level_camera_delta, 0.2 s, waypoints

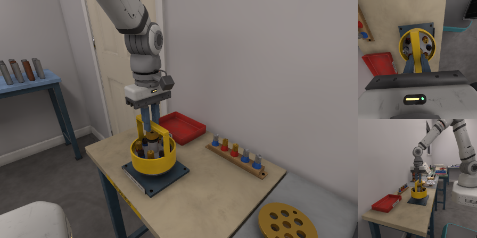R -79 276 481, 0 100 0, -74 0 -67, 17. Base. Camera 1243, -1 47 88, 100 1 0

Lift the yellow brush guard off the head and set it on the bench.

R500486500500500500484 B500500500
